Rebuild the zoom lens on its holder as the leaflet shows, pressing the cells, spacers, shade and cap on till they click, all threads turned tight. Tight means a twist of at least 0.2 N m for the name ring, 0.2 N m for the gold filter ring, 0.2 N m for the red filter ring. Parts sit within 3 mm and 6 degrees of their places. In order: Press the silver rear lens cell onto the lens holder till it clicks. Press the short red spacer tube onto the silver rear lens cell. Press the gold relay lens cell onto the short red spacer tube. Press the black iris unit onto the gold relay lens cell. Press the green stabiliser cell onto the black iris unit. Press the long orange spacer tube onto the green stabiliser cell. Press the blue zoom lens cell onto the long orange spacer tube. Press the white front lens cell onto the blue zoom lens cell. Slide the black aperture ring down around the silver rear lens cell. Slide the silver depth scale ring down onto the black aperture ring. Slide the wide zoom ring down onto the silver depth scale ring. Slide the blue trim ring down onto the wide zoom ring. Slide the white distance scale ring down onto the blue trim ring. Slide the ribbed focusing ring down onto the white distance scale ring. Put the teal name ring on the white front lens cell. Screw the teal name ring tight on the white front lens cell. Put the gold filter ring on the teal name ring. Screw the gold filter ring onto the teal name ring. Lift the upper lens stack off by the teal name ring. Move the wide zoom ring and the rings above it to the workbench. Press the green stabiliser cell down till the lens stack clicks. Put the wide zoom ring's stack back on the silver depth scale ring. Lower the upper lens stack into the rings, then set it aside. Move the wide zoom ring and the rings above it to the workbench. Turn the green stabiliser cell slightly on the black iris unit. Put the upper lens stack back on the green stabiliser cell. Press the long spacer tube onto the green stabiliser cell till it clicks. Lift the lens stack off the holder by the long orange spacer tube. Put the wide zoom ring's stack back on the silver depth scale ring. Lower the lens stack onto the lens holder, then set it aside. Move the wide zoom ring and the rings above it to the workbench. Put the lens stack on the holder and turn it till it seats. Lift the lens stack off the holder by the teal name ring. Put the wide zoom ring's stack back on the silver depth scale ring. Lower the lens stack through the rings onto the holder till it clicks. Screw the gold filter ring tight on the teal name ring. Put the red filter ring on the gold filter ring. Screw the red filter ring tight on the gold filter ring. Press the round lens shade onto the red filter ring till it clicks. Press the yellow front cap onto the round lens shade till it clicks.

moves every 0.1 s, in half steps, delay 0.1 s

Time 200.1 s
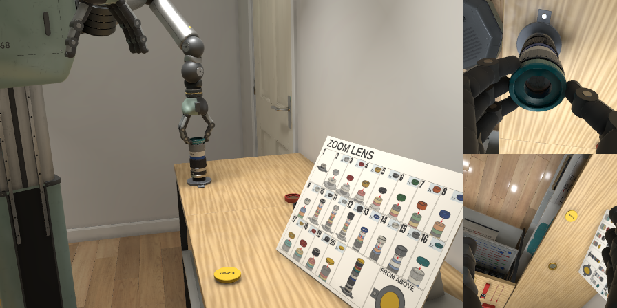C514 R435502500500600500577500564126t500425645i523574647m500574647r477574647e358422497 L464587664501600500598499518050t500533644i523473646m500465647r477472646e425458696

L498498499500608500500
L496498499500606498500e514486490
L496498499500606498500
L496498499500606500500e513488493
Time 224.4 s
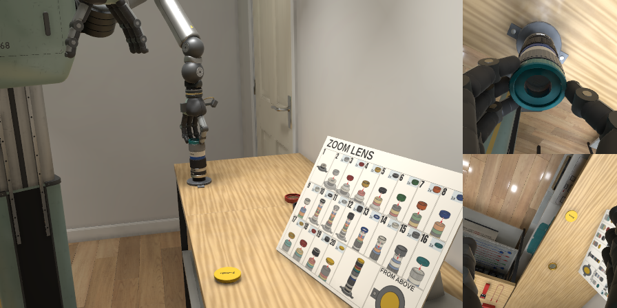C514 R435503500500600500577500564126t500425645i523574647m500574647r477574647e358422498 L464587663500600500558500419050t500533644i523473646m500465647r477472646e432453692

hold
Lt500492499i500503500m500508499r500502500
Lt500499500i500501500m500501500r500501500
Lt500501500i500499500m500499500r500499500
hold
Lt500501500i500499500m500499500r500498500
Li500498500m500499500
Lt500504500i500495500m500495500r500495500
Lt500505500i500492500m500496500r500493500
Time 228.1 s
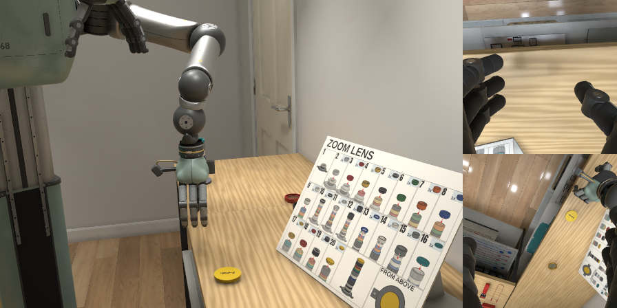C514 R435503500501600500577500564126t500425645i523574647m500574647r477574647e358422498 L472605523499600501490499599070t500545645i523457646m500457647r477457646e481504592

L502520405498448499500
L501514428497460497500
L502508454499474496500
L499504480500488498500
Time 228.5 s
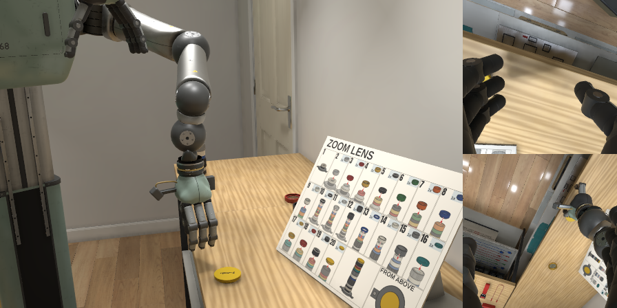C514 R435503500501600500577500564126t500425645i523574647m500574647r477574647e358422498 L473609505499600501458499591070t500545645i523457646m500457647r477457646e470509573

hold
hold
hold
B501500500
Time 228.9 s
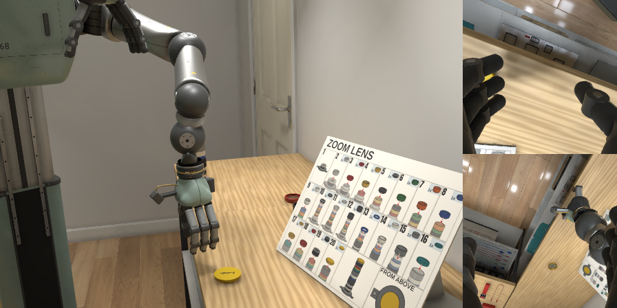C514 R435502500501600500577500564126t500425645i523574647m500574647r477574647e358422498 L473610503500600501453500588070t500545645i523457646m500457647r477457646e468509570

B504499500
B510498500
B516497500
B521496500
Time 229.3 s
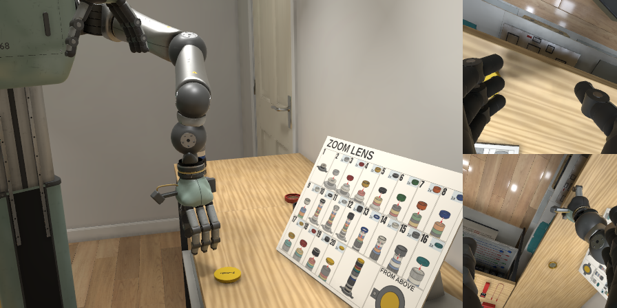C514 R436502498501600500577500564126t500425645i523574647m500574647r477574647e359422496 L474610501500600500453500588070t500545645i523457646m500457647r477457646e469509568

B526495500
B531493500
B535493500
B538492500
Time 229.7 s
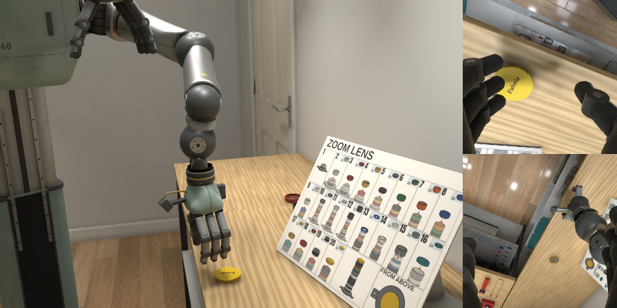C514 R443503486500600500577500564126t500425645i523574647m500574647r477574647e365422486 L480610489500600500453500588070t500545645i523457646m500457647r477457646e474509558

B542491500
B545491500
B548491500
B549490500
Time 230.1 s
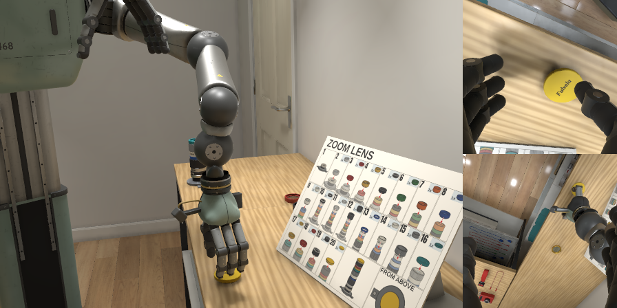C514 R450502472501600500577500564126t500425645i523574647m500574647r477574647e374422470 L488610475500600500453500588070t500545645i523457646m500457647r477457646e483509541

B551490500
B551490500
B551489500
B550489501
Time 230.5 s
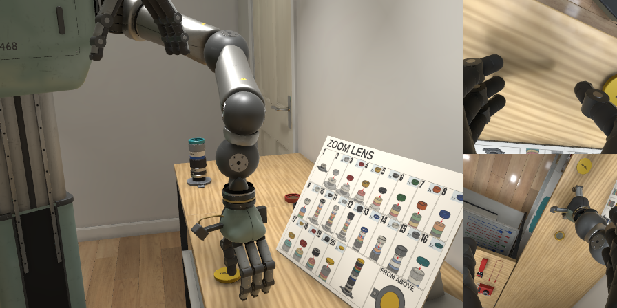C514 R463503449500600500577500564126t500425645i523574647m500574647r477574647e384422450 L501610452500600500453500588070t500545645i523457646m500457647r477457646e494509522

B550490501
B548491500
B546491500
B543491500
